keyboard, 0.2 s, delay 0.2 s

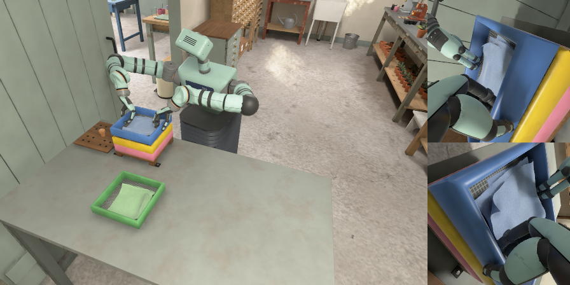R -406 706 1018, -42 85 -32, 86 27 -43, 8, tips 13 29 104, 19 49 105, 4 49 105. L -219 704 959, -13 89 -44, 95 -1 -30, 6, tips 12 -31 105, 17 -49 106, 3 -50 106. Base. Camera 858, 3 63 77, 100 -4 0

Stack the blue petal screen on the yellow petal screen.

R> f3 x8 L> f3 x6
